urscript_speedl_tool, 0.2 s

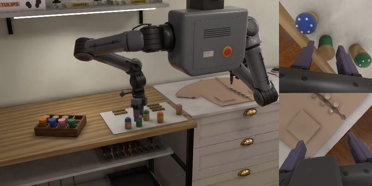R 604 663 1952, 15 88 45, 95 0 -30, 94. L -21 751 1656, 0 100 0, 37 0 93, 50. Camera 812, -1 35 94, 100 2 0

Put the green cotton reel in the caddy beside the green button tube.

speedl(in_tool([0.000, 0.000, 0.000, 0.00, 0.00, 0.00]), a=5) # right
rq_move(0) # right
speedl(in_tool([0.001, 0.001, 0.002, 0.00, 0.00, 0.00]), a=5) # left
rq_move(169) # left
